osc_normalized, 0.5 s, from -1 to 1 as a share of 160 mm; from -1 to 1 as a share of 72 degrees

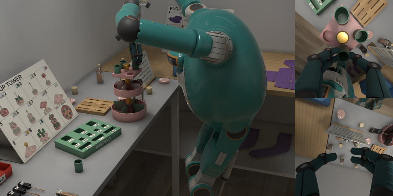R 342 -335 307, -1 0 -100, 5 100 0, 30, tips 0 -24 130, 12 23 131, -12 23 131. L 340 0 258, -1 1 -100, 30 -95 -2, 20, tips 0 19 145, 12 -18 147, -12 -18 146. Base. Camera 293 1791 914, 0 -91 -42, -100 2 -4

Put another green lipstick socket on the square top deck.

[0.000, 0.000, 0.000, 0.000, 0.000, 0.000, 0.53, 0.000, 0.000, 0.000, 0.000, 0.000, 0.000, 0.000, 0.000, 0.000, -0.001, 0.001, -0.073, 0.000, 0.000, 0.000, 0.91, 0.000, 0.000, 0.000, 0.000, 0.000, 0.000, 0.000, 0.000, 0.000, 0.000, 0.000, 0.000]
